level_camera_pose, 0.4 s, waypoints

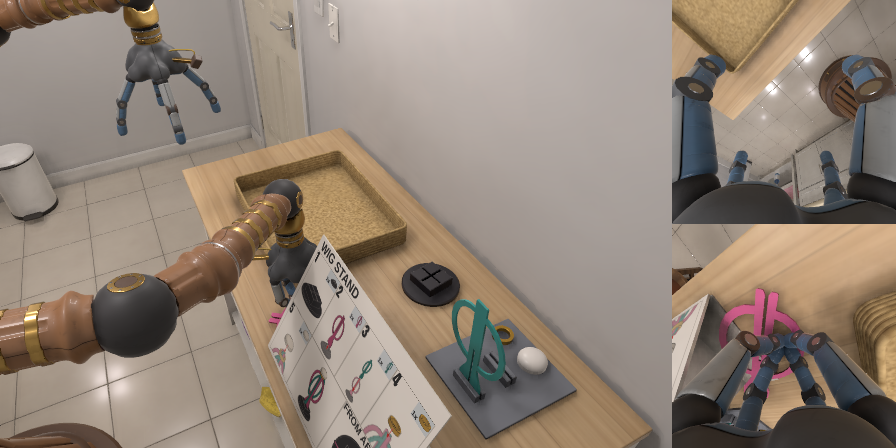R -115 862 754, 7 99 -15, 73 5 68, 2, tips 0 -11 178, 11 0 179, 0 11 179, -12 1 180. L -416 521 1053, 0 100 0, 44 0 -90, 195, tips 0 110 179, 110 0 179, 0 -110 179, -110 0 179. Base. Camera 1672, -3 63 77, 100 4 0
R471716439507599485573505568002t500500500i500500500m500500500r500500500 L396630513500600500544500410195t500500500i500500500m500500500r500500500 B500500500

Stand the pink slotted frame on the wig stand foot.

R464716442515599502571488569000t500505498i495501497m501493496r507501497
